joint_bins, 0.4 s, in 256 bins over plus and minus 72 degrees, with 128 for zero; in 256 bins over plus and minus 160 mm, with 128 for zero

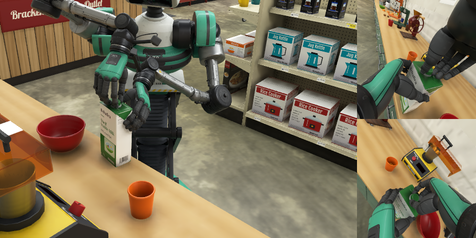R joints 136 32 -116 99 -95 79 -93, 551 -116 207, 0 -1 -100, 92 -39 0, 12, tips 23 37 123, 25 69 126, 1 59 124, -13 58 121, -27 60 109. L joints 52 9 -54 110 -4 -81 119, 549 -110 152, 50 -71 -50, -81 -58 1, 82, tips 20 2 126, 22 -95 125, 5 -94 125, -11 -94 122, -28 -87 109. Torso joints 251. Camera 1513 -24 670, -88 9 -48, 7 100 5

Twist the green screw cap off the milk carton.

120 148 138 133 137 100 57 1 128 128 128 128 124 126 128 128 129 128 128 128 128 128 128 128 128 128 128 128 128 128 178 136 125 128 127 127 128 128 127 128 127 127 128 128 128 128 128
